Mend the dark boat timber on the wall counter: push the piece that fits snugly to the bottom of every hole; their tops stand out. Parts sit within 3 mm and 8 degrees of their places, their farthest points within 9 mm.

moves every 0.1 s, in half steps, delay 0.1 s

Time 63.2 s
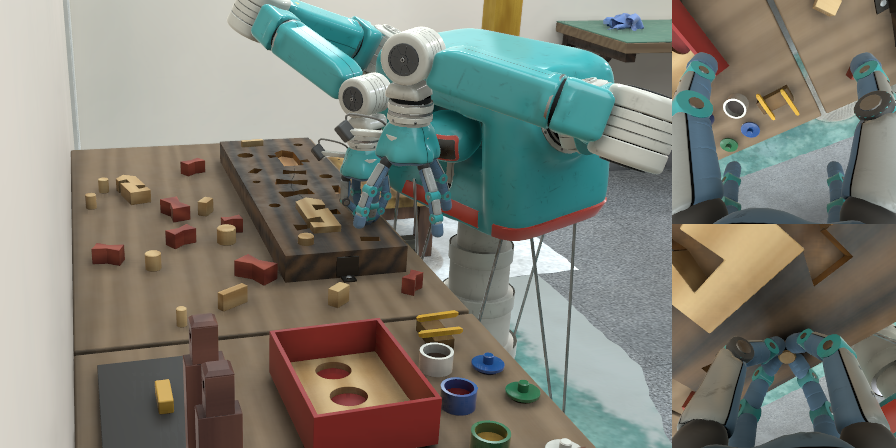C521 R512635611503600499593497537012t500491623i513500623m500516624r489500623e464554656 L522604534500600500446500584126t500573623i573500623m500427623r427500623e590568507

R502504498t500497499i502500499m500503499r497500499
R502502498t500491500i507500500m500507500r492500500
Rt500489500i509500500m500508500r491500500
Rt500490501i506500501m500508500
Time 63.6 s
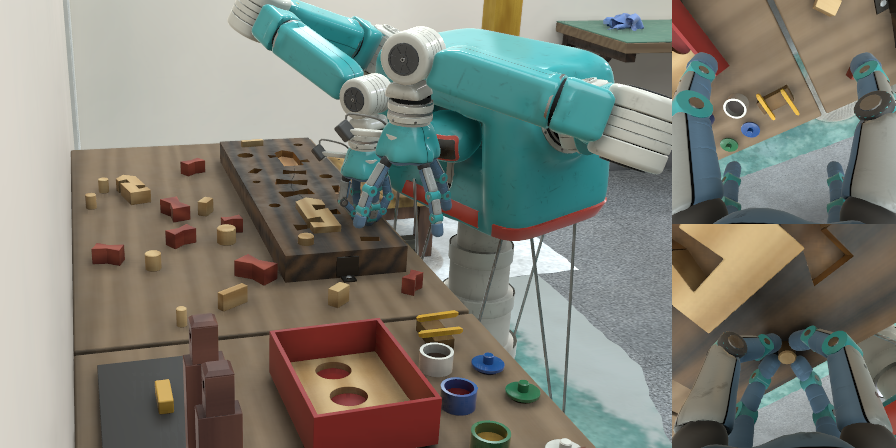C521 R512635611503600499593498537024t500484622i518500622m500521623r483500622e464554656 L522604534499600500446500584126t500573623i573500623m500427623r427500623e590568507

Rt500491501m500506500
R504502500t500483500i510500500m500511500r489500500
R504500502t500478499i517500500m500512500r486500500
R504484500502500502500t500480499i518500500m500507500
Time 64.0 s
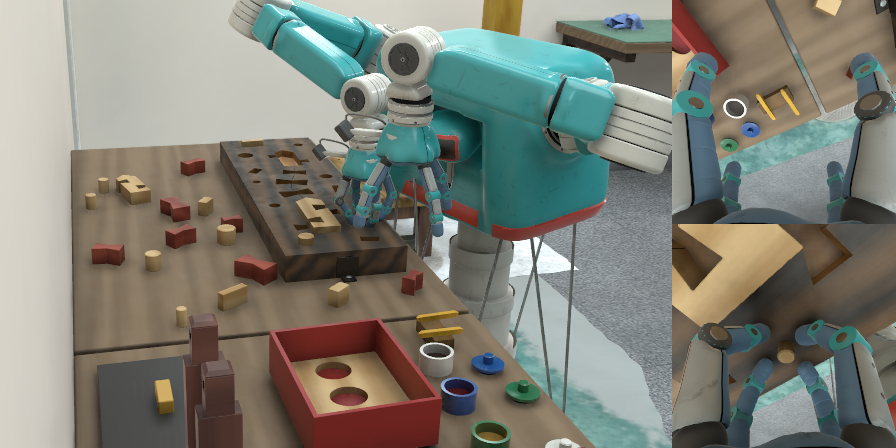C521 R512634612503600500593498537057t500463622i531500623m500533623r470500623e464554656 L522604534499600500446500584126t500573623i573500623m500427623r427500623e590568507

R500466498502500504500t500492500i511500500
R474460498500496504500t500504501i502500500
R442466499500492502500t500507501i498500500
R416480500500490500500t500506501
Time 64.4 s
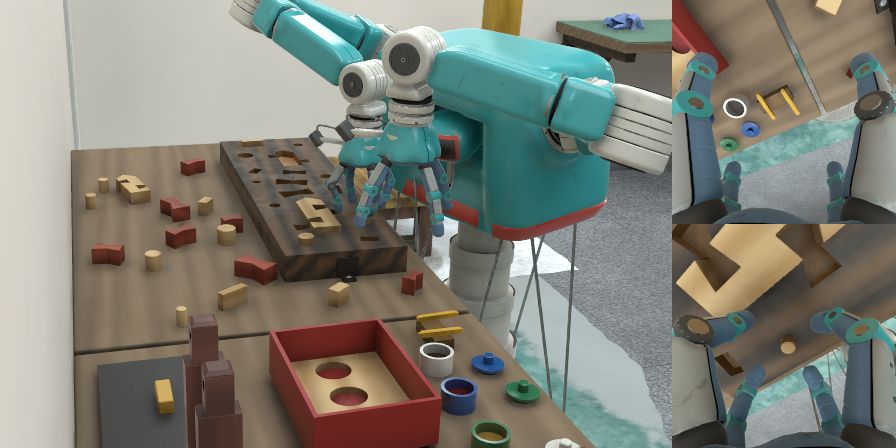C521 R506627612500600500592500540059t500462622i537500623m500534623r466500623e463550661 L522604534499600500446500584126t500573623i573500623m500427623r427500623e590568507

R404490499500488500500
R398498500500488500500
R397500502502488500500
R397500502502486500500
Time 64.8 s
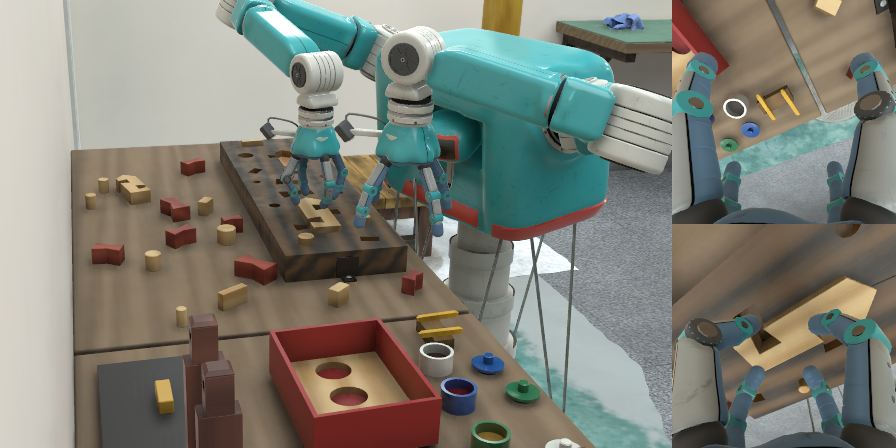C521 R484626612501600500588499548056t500465623i535500623m500534623r466500623e455554672 L522604534499600500446500584126t500573623i573500623m500427623r427500623e590568507

R398500500500486502500
R398502500500486502500
R401504503500488500500
R415508502500490500500
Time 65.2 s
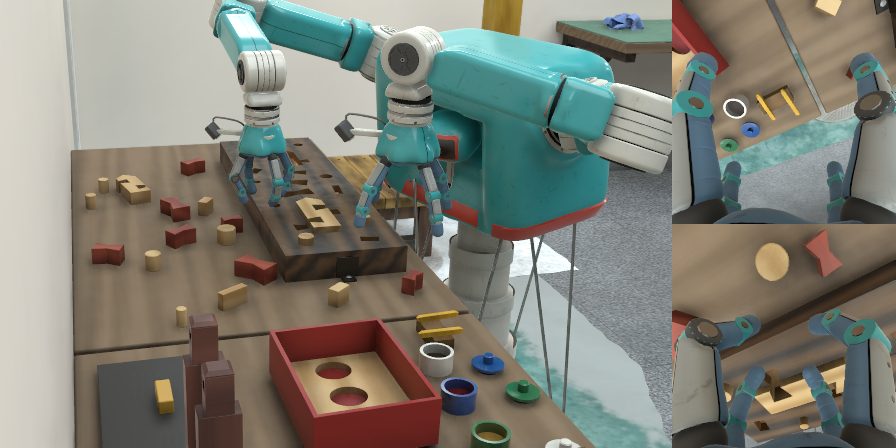C521 R462626613501600500583499556056t500465623i535500623m500534623r466500623e451558680 L522604534499600500446500584126t500573623i573500623m500427623r427500623e590568507

R434510502500490502500
R460514500
R480514498
R494510497
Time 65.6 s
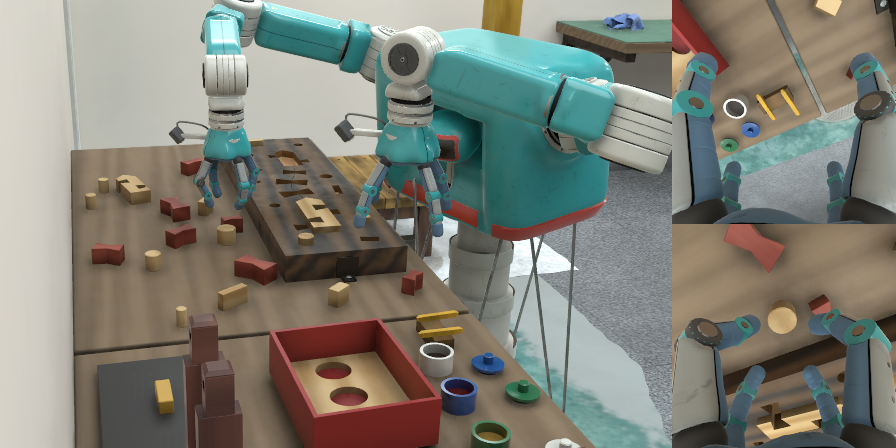C521 R451629613500600500580500560056t500465623i535500623m500534623r466500623e450561681 L522604534499600500446500584126t500573623i573500623m500427623r427500623e590568507

hold
hold
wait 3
R504498498
hold
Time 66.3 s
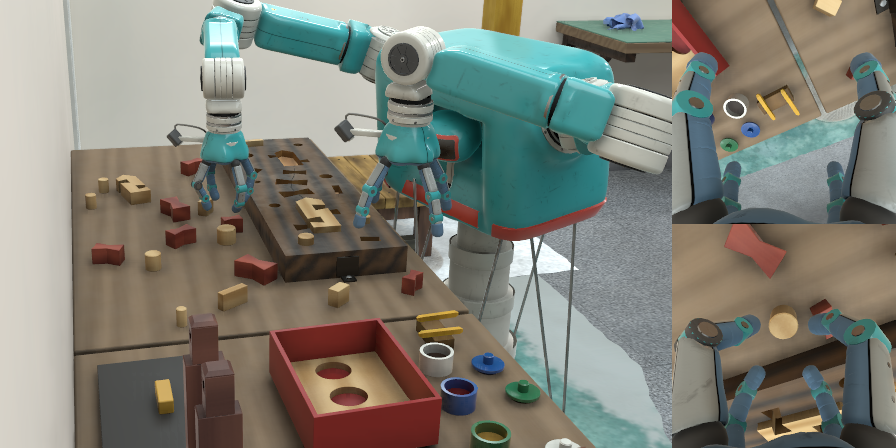C521 R451629613500600500580500560056t500465623i535500623m500534623r466500623e450561681 L522604534499600500446500584126t500573623i573500623m500427623r427500623e590568507

hold
hold
R500524498t500505500i496500500m500495500r504500500
R500546498
R500554498t500505500i496500500r504500500e491526513
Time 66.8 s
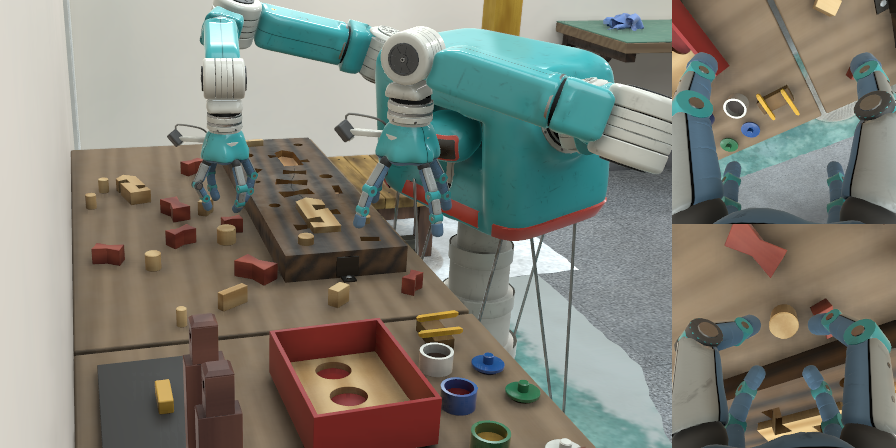C521 R451633613500600500580500560051t500468623i534500623m500532623r467500623e449564681 L522604534499600500446500584126t500573623i573500623m500427623r427500623e590568507

R500548498t500505500i496500500m500496500r504500500e493520513
R504534498t500505500i496500500m500496500r504500500
R504524500500498500500t500505500i496500500m500496500r504500500
R502508498t500505500i496500500m500496500r504500500
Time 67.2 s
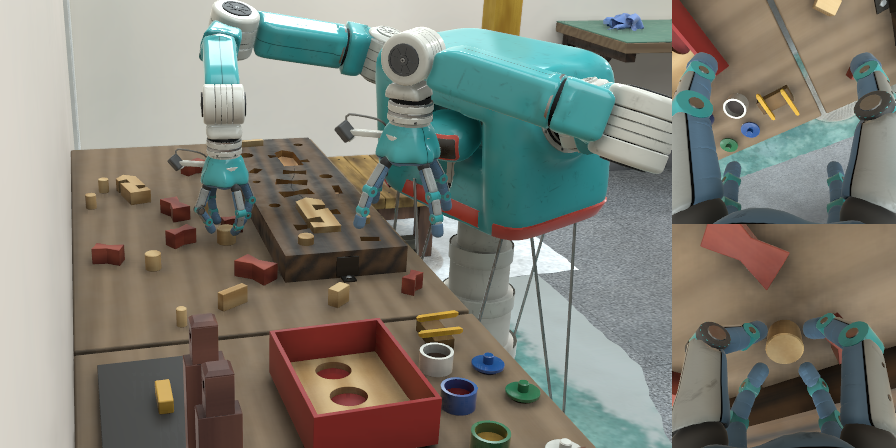C521 R451642613500600500580500560040t500474623i529500623m500527623r472500623e449567679 L522604534500600500446500584126t500573623i573500623m500427623r427500623e590568507

Rt500505500i496500500m500496500r504500500
R502500498t500505500i496500500m500496500r504500500
Rt500505500i496500500m500496500r504500500
Rt500499500i496500500m500501500r504500500
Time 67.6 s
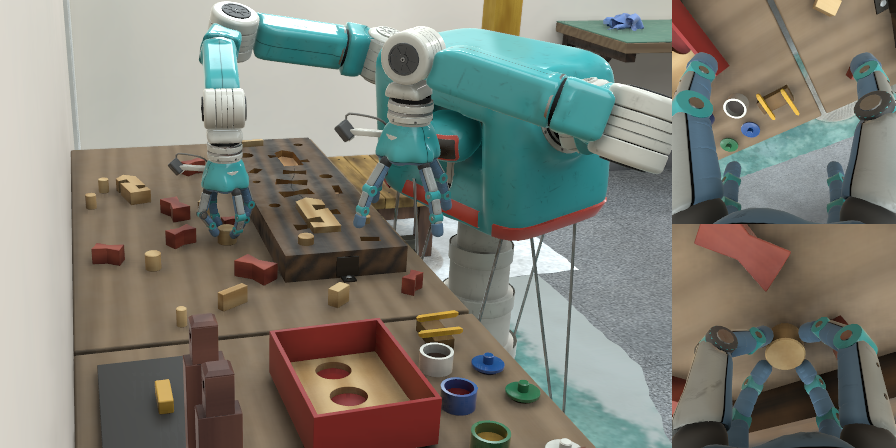C521 R451642613500600500580500561031t500479623i525500623m500524623r476500623e449567679 L522604534499600500446500584126t500573623i573500623m500427623r427500623e590568507

Rt500499500i496500501r504500501
Ri496500501r502500501
Rt500508497i491500496m500489496r509500496
Rt500521489i474500484m500471485r527500484
R500502500t500529480i462500470m500460471r539500469
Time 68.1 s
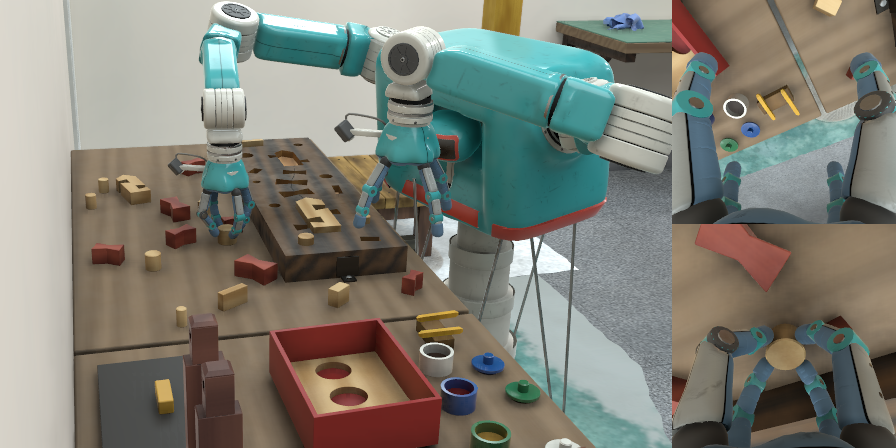C521 R451642613500600500580500561029t500481623i521500623m500523623r479500623e449567679 L522604534499600500446500584126t500573623i573500623m500427623r427500623e590568507

Rt500527482i464500472m500461472r537500471
Ri465500473
Rr536500473
Rm500461472
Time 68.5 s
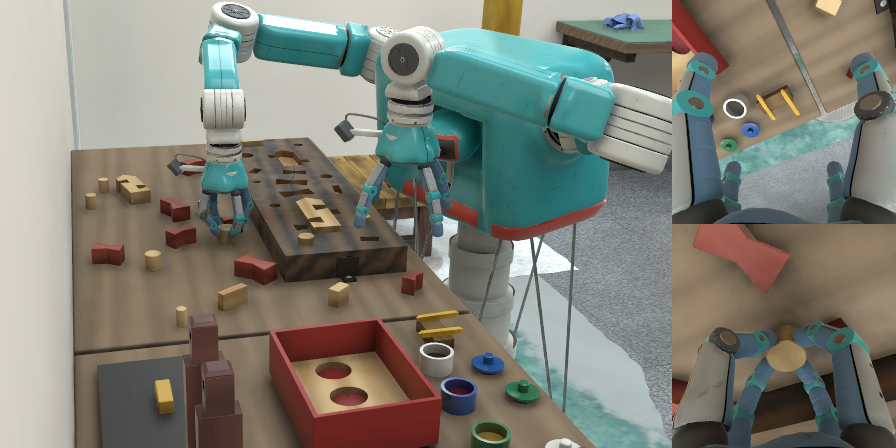C521 R451643613500600500580500561027t500483622i520500622m500523622r480500622e449568680 L522604534499600500446500584126t500573623i573500623m500427623r427500623e590568507

R502488498
R502468498t500527482i463500472m500460470r537500471
R503446506t500527481i463500471m500459469r538500470
R502430520t500528481i462500470m500459468r538500469
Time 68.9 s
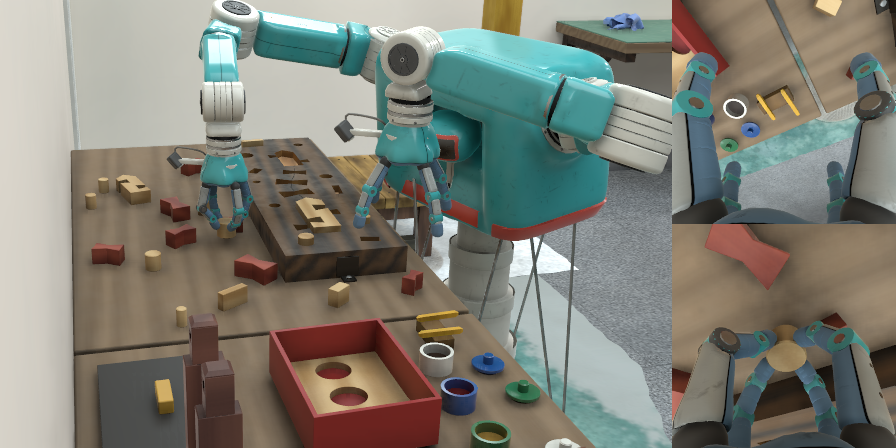C521 R451636613500600500580500561027t500483622i520500622m500523622r481500622e449564681 L522604534499600500446500584126t500573623i573500623m500427623r427500623e590568507

R502432546t500528480i462500469m500458467
R503450577m500458466r539500468
R501472599t500529479i461501467m500457465r539501467
R500486608i460501467m500457464r540501466
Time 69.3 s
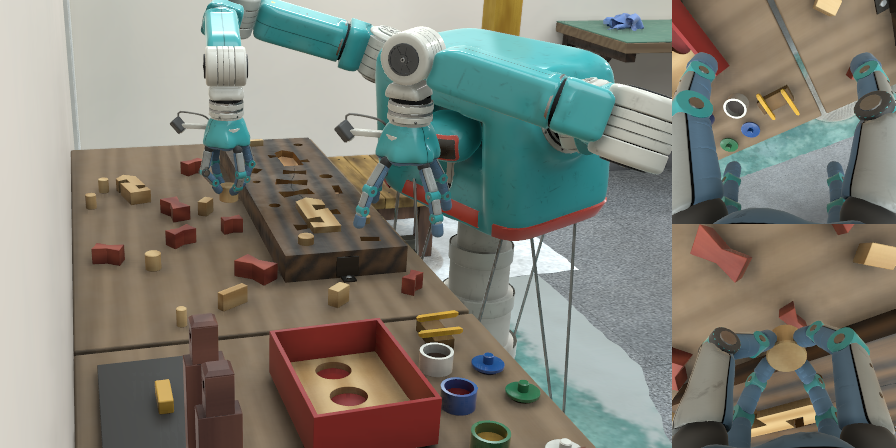C521 R451625628500600500580500560027t500483622i520500622m500523622r481500622e448557697 L522604534499600500446500584126t500573623i573500623m500427623r427500623e590568507

R502496609
R504500609e520494626
R502500609e530496625
R502498607e539502624
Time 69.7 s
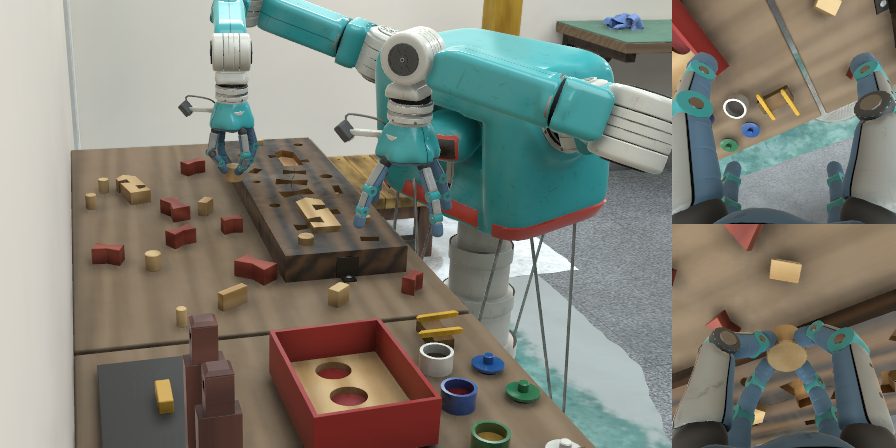C521 R450625652500600499580501561027t500483622i520500622m500523622r481500622e452555721 L522604534500600500446500584126t500573623i573500623m500427623r427500623e590568507

R502500607i460501467r539501467e549506623
R502500607
R502500609
R502498609
